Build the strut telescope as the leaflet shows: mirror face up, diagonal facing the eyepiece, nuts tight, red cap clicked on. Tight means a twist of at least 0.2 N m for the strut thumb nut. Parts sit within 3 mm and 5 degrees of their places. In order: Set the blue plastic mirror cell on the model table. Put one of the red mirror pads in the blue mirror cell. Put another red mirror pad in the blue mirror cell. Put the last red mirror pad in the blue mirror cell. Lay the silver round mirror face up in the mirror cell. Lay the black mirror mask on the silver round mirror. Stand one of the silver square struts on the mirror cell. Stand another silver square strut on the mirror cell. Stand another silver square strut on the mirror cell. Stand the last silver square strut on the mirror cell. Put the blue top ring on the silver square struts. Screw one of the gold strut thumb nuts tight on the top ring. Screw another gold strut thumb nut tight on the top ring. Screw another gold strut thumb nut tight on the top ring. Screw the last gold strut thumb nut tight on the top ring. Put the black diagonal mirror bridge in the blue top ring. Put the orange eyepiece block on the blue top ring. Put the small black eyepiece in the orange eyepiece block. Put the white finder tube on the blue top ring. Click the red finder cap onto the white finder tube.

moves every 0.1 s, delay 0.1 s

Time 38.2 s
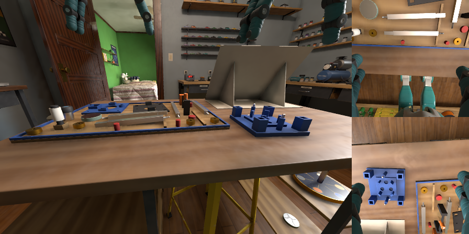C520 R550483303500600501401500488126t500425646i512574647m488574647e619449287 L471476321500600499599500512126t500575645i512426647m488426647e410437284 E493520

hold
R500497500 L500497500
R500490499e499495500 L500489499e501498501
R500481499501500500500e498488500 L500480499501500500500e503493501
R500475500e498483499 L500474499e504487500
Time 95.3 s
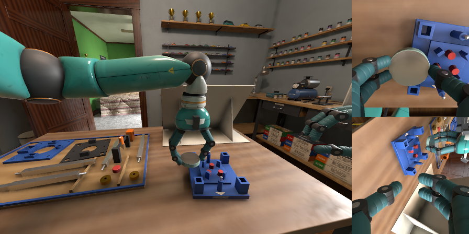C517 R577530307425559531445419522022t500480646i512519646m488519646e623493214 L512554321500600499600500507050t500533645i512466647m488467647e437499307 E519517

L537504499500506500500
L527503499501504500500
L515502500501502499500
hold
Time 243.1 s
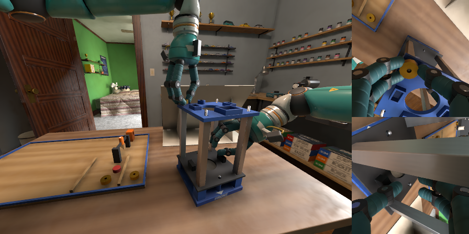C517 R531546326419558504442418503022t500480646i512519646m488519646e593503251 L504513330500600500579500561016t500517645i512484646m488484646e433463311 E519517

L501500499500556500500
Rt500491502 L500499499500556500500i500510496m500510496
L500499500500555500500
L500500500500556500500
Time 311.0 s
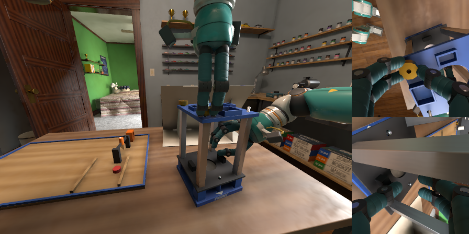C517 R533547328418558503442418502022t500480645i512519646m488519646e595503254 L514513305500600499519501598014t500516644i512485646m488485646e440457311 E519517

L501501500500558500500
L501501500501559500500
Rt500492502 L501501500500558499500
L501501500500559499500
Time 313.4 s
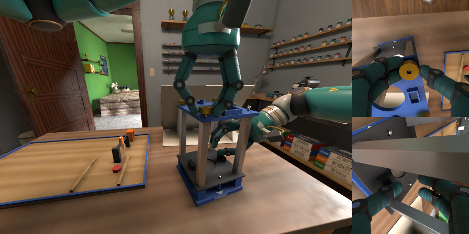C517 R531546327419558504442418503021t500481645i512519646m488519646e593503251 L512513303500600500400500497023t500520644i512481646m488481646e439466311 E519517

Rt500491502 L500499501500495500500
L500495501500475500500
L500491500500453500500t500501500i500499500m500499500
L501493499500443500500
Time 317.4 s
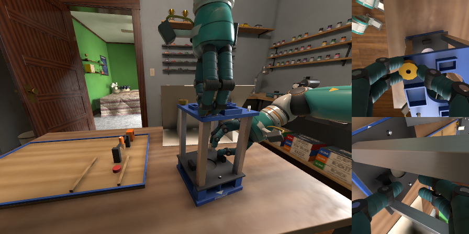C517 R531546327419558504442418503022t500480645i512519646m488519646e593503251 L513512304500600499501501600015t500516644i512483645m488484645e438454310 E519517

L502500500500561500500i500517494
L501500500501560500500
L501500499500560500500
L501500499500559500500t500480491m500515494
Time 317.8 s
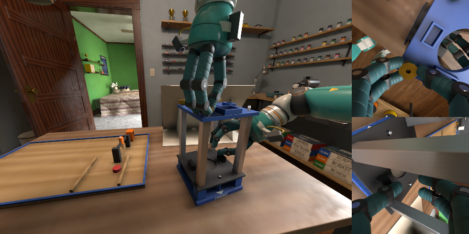C517 R531546327419558504442419503022t500480645i512519646m488519646e593503251 L513512304500600499578501562016t500516644i512483646m488484645e439457310 E519517

L500500499500560500500
L500500499500560500500e500502500
L500500499500560500500t500481492i500516494m500514495
L500500499500559500500
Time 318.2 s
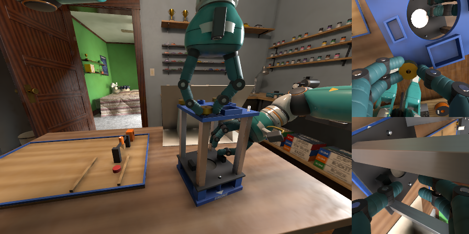C517 R531546327419558504442419503022t500480645i512519646m488519646e593503251 L513512303499600499597500477016t500516644i512483646m488484645e439459311 E519517

L499500499500559500500t500482492i500515494
L499500500500559500500m500513495
L499500500500560500500t500483493i500514495
L499500500499560500500m500512496
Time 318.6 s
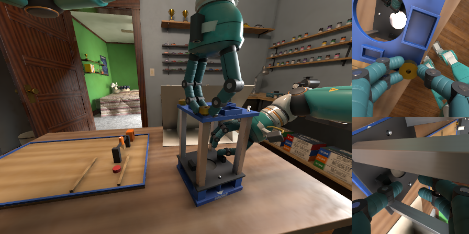C517 R531546327419558504442418503022t500480645i512519646m488519646e593503251 L513513303500600500544500410016t500516644i512483646m488484645e439461311 E519517

L499500500499560500500t500484493
L499500501500560500500i500513495
L499500501500560500500
L499500501500559500500t500485494m500511496
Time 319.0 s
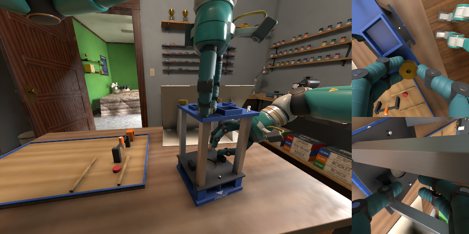C517 R531546327419558504442418503022t500480645i512519646m488519646e593503251 L512513303500600500457500410016t500516645i512483646m488484646e439464311 E519517

L499500501500559500500t500489496i500509497m500508497e499500500
L499500501500560500500t500496499i500503499m500503499
L500500501500556500500t500501500i500499500m500499500
L500500501500535500500t500502500i500498500m500498500
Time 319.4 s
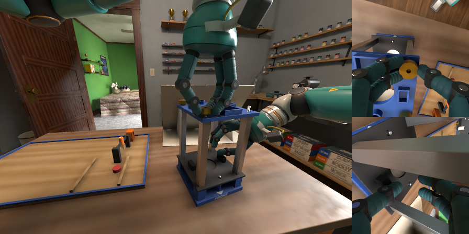C517 R531546327419558504442418503022t500480645i512519646m488519646e593503251 L512512303500600500403500475018t500517645i512482646m488483646e439465311 E519517

Lt500503500i500497500m500497500
hold
Lm500498500
Lt500501500
Lt500502500i500499500m500499500
L500499500500496500500t500502500m500498500
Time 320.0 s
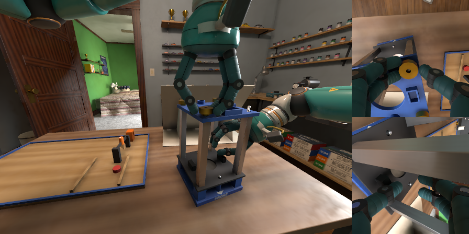C517 R531546327419558504442418503022t500480645i512519646m488519646e593503251 L512512303500600500400500496024t500521645i512479646m488480646e439465311 E519517

L500496500500476500500t500502500
L501493500500453500500i500499500
L501494500500442500500
L501498499500441500500
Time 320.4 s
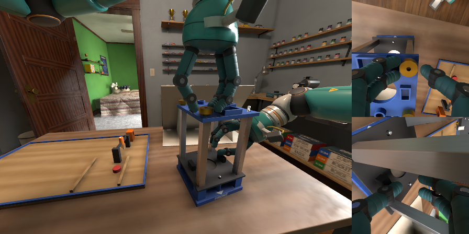C517 R531546327419558504442418503022t500480645i512519646m488519646e593503251 L512511303500600500408500461028t500523645i512478646m488478646e439464311 E519517

L501500500500441500500
L501500500500441500500e500493499
L501500500500441500500
L501500500500440499500
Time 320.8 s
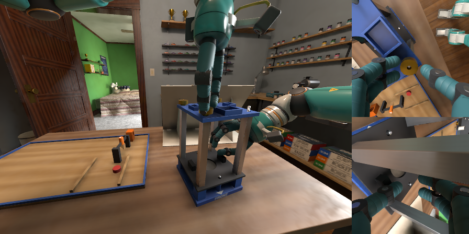C517 R531546327419558504442418503022t500480645i512519646m488519646e593503251 L512510303499600500472500404028t500523645i512478646m488478646e439462311 E519517

L502501501500441499500
L502500501500440500500
L501500501499440500500
L501501501500441500500e499492499
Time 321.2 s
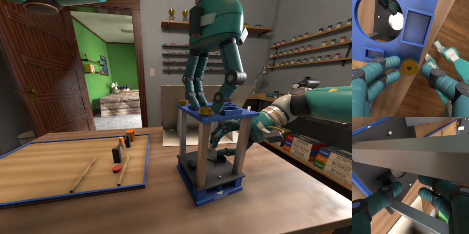C517 R533546328419558503442418502022t500480645i512519646m488519646e595503254 L515511304500600500559500419028t500523645i512478646m488478646e441460311 E519517

L500501502500440500500
L501500501500440500500
L500500502500441500500
L500500502500440500500
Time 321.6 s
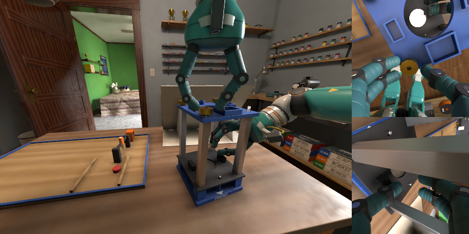C517 R533546328419558503442418502022t500480645i512519646m488519646e595503254 L515511305500600499600500494028t500523645i512478646m488478646e441457311 E519517

L499500502500440500500
L500500501500441500500
L499500501500440500500e498490498
L499500501500440500500
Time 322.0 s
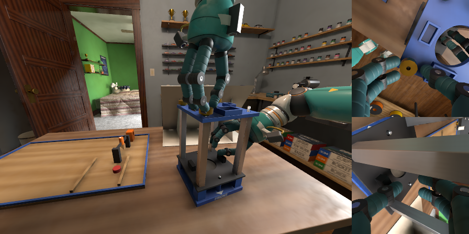C517 R533546328419558503442418502022t500480645i512519646m488519646e595503254 L515511305500600499567501574028t500523645i512478646m488478646e440455310 E519517

L499499500500441500500
L499501500500440500500
L499505500500440500500
L499508500500440500500
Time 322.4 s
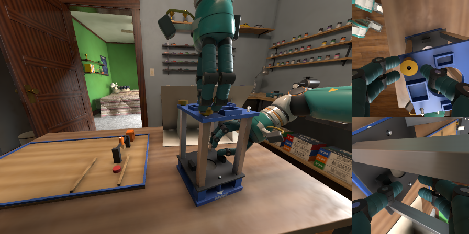C517 R533546328419558503442418502022t500480645i512519646m488519646e595503254 L514511305500600499484501599028t500523645i512478646m488478646e440451309 E519517

L499506500500440500500
L499502500500444500500t500496500i500504500m500503500e499491498
L500500500500465500500t500495500
Li500504500m500503500
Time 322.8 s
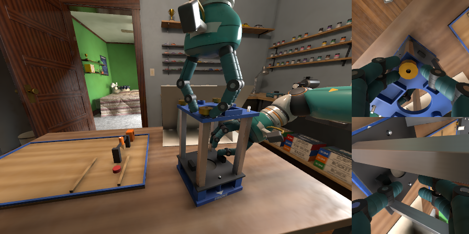C517 R533546328419558503442418502022t500480645i512519646m488519646e595503254 L514513305500600500414500551027t500522645i512478646m488478646e440449309 E519517

L500500500500498500500t500497500i500504500m500503501
Lt500501500i500499500m500503501
Lt500489496i500508497m500507498
Lt500478490i500516494m500514494
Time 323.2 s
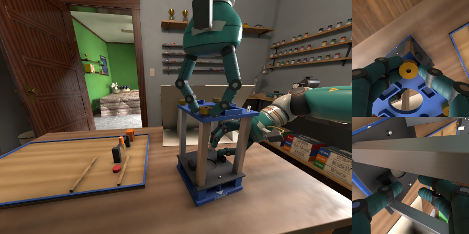C517 R531546327419558504442418503022t500480645i512519646m488519646e593503251 L512512303500600500410500543021t500519646i512481647m488481647e438448308 E519517

Lt500474487i500520492m500517492
L500500500500504500500t500478489i500518493m500515493
L501500501500525500500t500479490m500515494
L501500501500547500500t500485494i500514495m500510496
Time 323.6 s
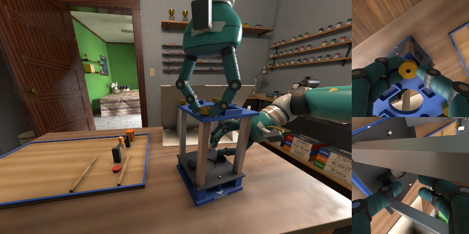C517 R531546327419558504442418503022t500480645i512519646m488519646e593503251 L512513303500600500411500545016t500516644i512482646m488483646e438448308 E519517

L501500501500558500500t500487495i500513496m500509497
L501500501500559500500t500486495i500514496
L501500501500560500500t500483493i500515495m500511496
L501500501500559500500t500482492i500516494m500513495
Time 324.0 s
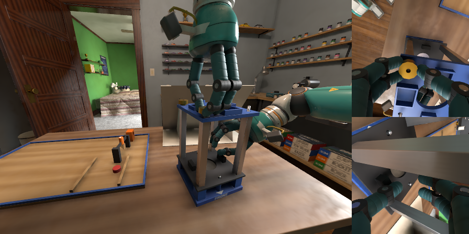C517 R531546327419558504442418503022t500480645i512519646m488519646e593503251 L512513304500600499469501595017t500517645i512482646m488483646e438451309 E519517

L501500500500559500500e502504501
L502500500500560500500m500512496
L502500500500560500500t500484493i500515495m500511496
L501500499500559500500
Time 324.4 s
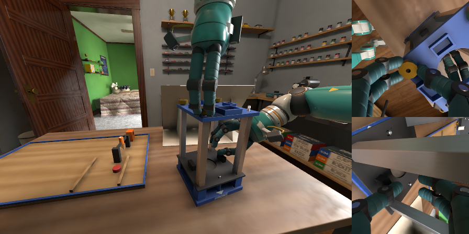C517 R531546327419558504442418503022t500480645i512519646m488519646e593503251 L513512304500600499554501584017t500516645i512482646m488483646e438454310 E519517

L500500499500559500500i500514495
L500500499500560500500t500485494m500510496
L500500499500560500500
L500500499500560500500
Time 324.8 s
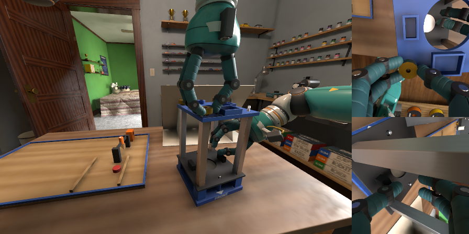C517 R531546327419558504442418503022t500480645i512519646m488519646e593503251 L513512303500600499599500511017t500516645i512482646m488483646e439457311 E519517

L500500500500559500500e500502500
L499500500500560500500
L499500500500560500500
L499500499500560500500
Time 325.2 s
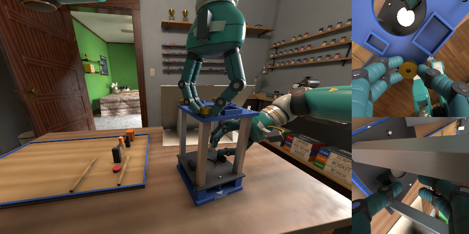C517 R531546327419558504442418503022t500480645i512519646m488519646e593503251 L513513303500600499571500430017t500517645i512482646m488483646e439459311 E519517

L499500500500560500500
L499500500500559500500
L499500500500560500500
L499500501500560500500
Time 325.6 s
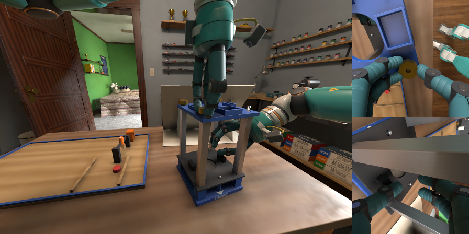C517 R531546327419558504442418503022t500480645i512519646m488519646e593503251 L513513303500600500490500401017t500516645i512482646m488483646e439462311 E519517

L500500501500560500500
L500500501500559501500t500489496i500510497m500507498
L500500501500559501500t500496499i500504499m500502499e500500500
L500500501500556500500t500501500i500499500m500499500
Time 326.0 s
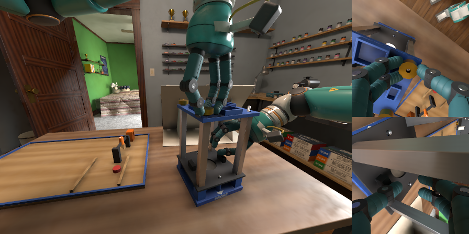C517 R531546327419558504442419503022t500480645i512519646m488519646e593503251 L512513303500600500416500445017t500517645i512482646m488483646e439464311 E519517

L500500501500535500500t500502500i500498500m500498500
L500501501500513500500t500503500i500497500m500497500
Lm500497500
Li500498500m500498500
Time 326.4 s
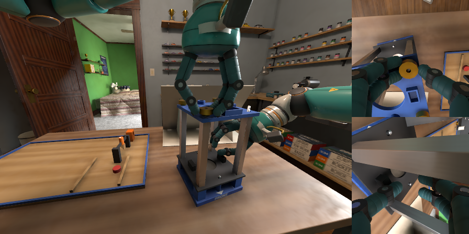C517 R531546327419558504442418503022t500480645i512519646m488519646e593503251 L512513303500600500400500496022t500519645i512479647m488481646e439465311 E519517

Lt500502500i500499500
Lt500502500m500499500
L500499500500495500500
L500495500500475500500
L500492499500453500500t500501500
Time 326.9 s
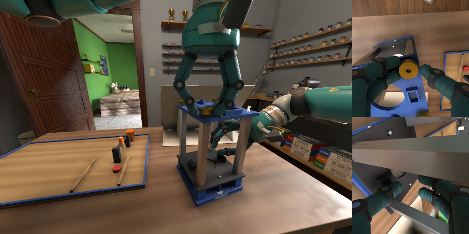C517 R531546327419558504442418503022t500480645i512519646m488519646e593503251 L512513303500600500400500494027t500522645i512478647m488479646e439465311 E519517

L500494499500442500500
L501498499500441500500
L501500500500441500500
L502501500500440500500e500493499
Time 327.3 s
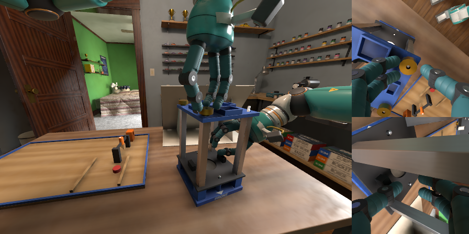C517 R531546327419558504442418503022t500480645i512519646m488519646e593503251 L512510303500600500433500426028t500523646i512478647m488479646e439462311 E519517

L501501500500440500500
L501500500500440500500
L501500501500440499500
L502500501500441499500
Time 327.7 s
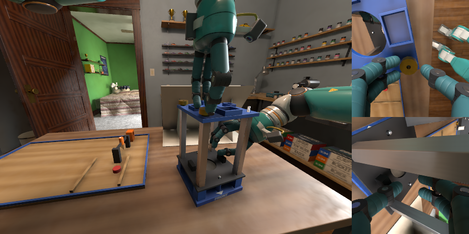C517 R533547328419558503442418502022t500480645i512519646m488519646e595503254 L514511304499600500518500402028t500523646i512478647m488479646e441460311 E519517

L501500501500441500500
L501500501500441500500e500492499
L501500502500441500500
L500500502500440500500
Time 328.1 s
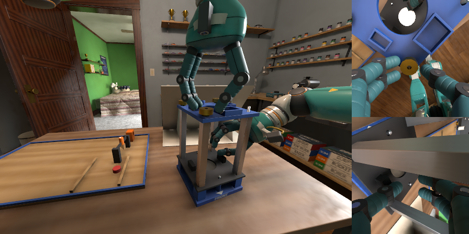C517 R533546328419558503442418502022t500480645i512519646m488519646e595503254 L515511304500600499588500452028t500523646i512478647m488479646e441457311 E519517

L500500502500440500500
L500500501500441500500
L500500501500440500500e498491498
L499501502500440500500
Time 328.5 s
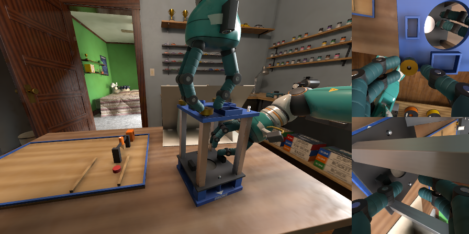C517 R533546328419558503442418502022t500480645i512519646m488519646e595503254 L515511305500600499592501538028t500523646i512478647m488479646e441455310 E519517

L499500501500441500500
Rt500493502 L499502501500441500500
L499504501500440500500
L499507500500440500500
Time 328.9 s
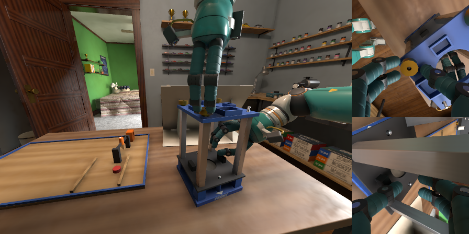C517 R533547328419558503442418502022t500480645i512519646m488519646e595503254 L514511305500600499528501596028t500523646i512478647m488479646e440452310 E519517

L499506500500440500500e499492498
L499503500500445500500t500496500i500504500m500503501
L500500500500465500500t500495500i500505500m500504501
L500500500t500495500i500505500m500504500
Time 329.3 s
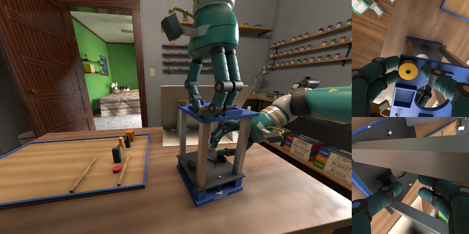C517 R533547328419558503442418502022t500480645i512519646m488519646e595503254 L514513305500600499445500583027t500522646i512478647m488479646e440449309 E519517

L500500500500498500500t500496499i500503499m500503499
Lt500490496i500508497m500509497
Rt500492502 Lt500484493i500513495m500513495
L500500501500504500500t500484493
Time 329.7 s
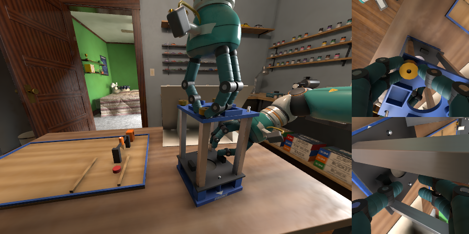C517 R533547328419558503442418502021t500481645i512519646m488519646e595503254 L514513305500600499436500577017t500517645i512483646m488483646e440449309 E519517

L500500501500525500500m500512495
L501500501500547500500m500512496
L501500501500557500500
L502500500500559500500t500485494
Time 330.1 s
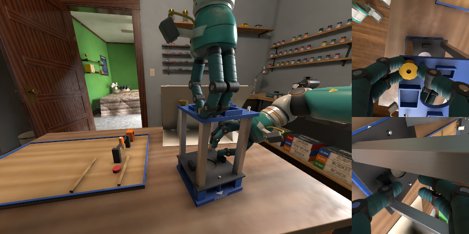C517 R533547328419558503442418502021t500481645i512519646m488519646e595503254 L514513305500600499477501597016t500517645i512484646m488483646e440450309 E519517

L502500500500560500500
L501500500500560500500
L501500500500560500500
L501500499500560500500e502503501
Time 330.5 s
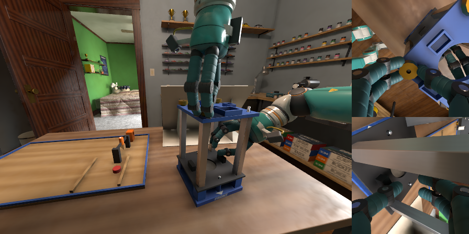C517 R533547328419558503442418502021t500481645i512519646m488519646e595503254 L515513305500600499562501579016t500516645i512484646m488483646e440454310 E519517

L501500499500560500500
L500500499500560500500
L500500499500559500500t500486494m500511496
L500500499500559500500
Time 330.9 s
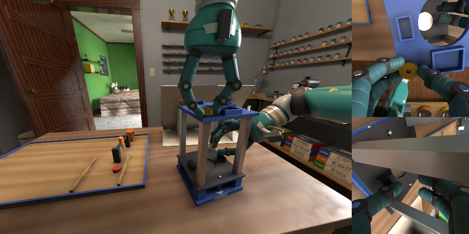C517 R531546327419558504442418503021t500481645i512519646m488519646e593503251 L513513303500600499600500499016t500516645i512484646m488483646e439456310 E519517

L500500499500559500500i500510497
L500500499500560500500
L499500499500559500500
L499500500500560500500e499502500
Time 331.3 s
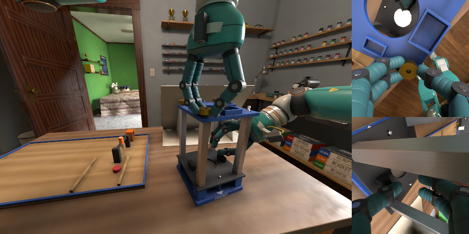C517 R531546327419558504442419503021t500481645i512519646m488519646e593503251 L513513303500600499563500422016t500516645i512484646m488483646e439459311 E519517

Rt500491502 L499500500500560500500
L499500500500560500500t500487495
L499500500500560500500
L499500501500560500500
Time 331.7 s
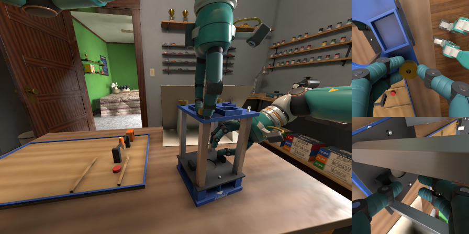C517 R533546328419558503442418502022t500480645i512519646m488519646e595503254 L514513304500600500480500402016t500517645i512484646m488483646e440461311 E519517

Rt500492502 L499500501500559500500
L499500501500559501500t500491497i500507498m500507498
L499500501500559501500t500497499i500502499m500503499
L499500502500556500500t500501500i500499500m500499500
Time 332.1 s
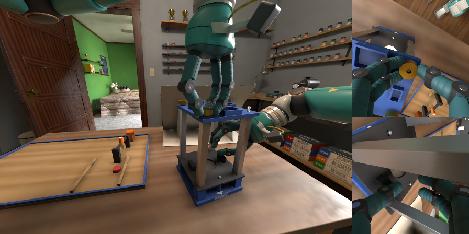C517 R533546328419558503442418502022t500480645i512519646m488519646e595503254 L514513304500600500411500454017t500517645i512484646m488483646e440464311 E519517

L500500501500535500500t500502500i500498500m500498500
L500500501500513500500t500503500i500497500m500497500
Lt500503500m500497500
Li500498500
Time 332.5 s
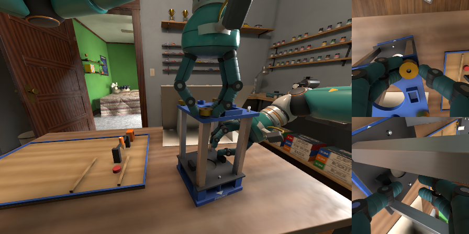C517 R533546328419558503442418502022t500480645i512519646m488519646e595503254 L514513305500600500400500495022t500520645i512481646m488480646e440465312 E519517

hold
Lt500501500i500498500m500499500
L500500500500496500500t500501500i500499500
L500496500500475500500e500493500
L501493499500453500500e501489499
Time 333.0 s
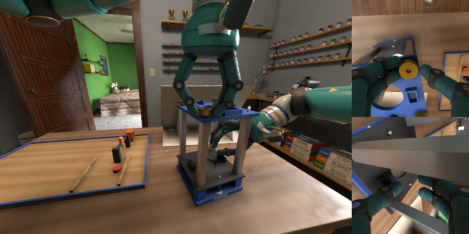C517 R533546328419558503442418502022t500480645i512519646m488519646e595503254 L514513305500600500401500488026t500522645i512479646m488479647e440465312 E519517

L501494499500442500500t500501500e501491499
L501498499500440500500i500499500m500499500e501493499
L501501500499440500500
L501500500500441500500
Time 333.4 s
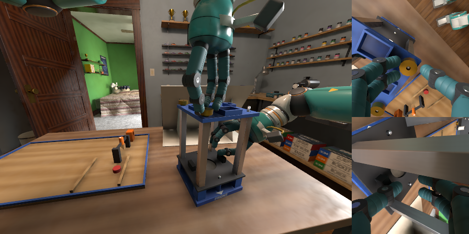C517 R533546329419558503442418502022t500480645i512519646m488519646e595503254 L514511304500600500444500417028t500523645i512478646m488478647e440461311 E519517

L501500500500441500500
L501500500500441500500
L501500501500440500500
L501500501500441500500e500492499
